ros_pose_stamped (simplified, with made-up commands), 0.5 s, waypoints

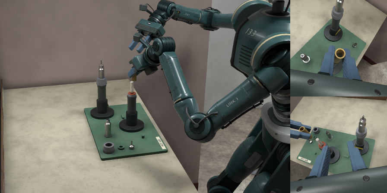R 502 -183 287, 56 56 -61, 71 -71 -1, 34. L 504 -46 239, 49 -54 -68, -74 -68 0, 16. Base. Camera 446 1577 895, 1 -91 -42, -100 -2 2
right_pose: {position: {x: 0.5019, y: -0.1830, z: 0.2867}, orientation: {x: -0.829, y: -0.344, z: -0.406, w: 0.171}}
right_gripper: {position: 0.0344}
left_pose: {position: {x: 0.5043, y: -0.0456, z: 0.2387}, orientation: {x: 0.840, y: -0.369, z: 0.363, w: 0.160}}
left_gripper: {position: 0.0160}
base: {forward: 0.0000, left: 0.0000, turn_left: 0.000}

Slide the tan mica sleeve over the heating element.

right_pose: {position: {x: 0.5019, y: -0.1827, z: 0.2870}, orientation: {x: -0.829, y: -0.344, z: -0.406, w: 0.172}}
left_pose: {position: {x: 0.5132, y: -0.0633, z: 0.2321}, orientation: {x: 0.840, y: -0.369, z: 0.365, w: 0.159}}
left_gripper: {position: 0.0125}
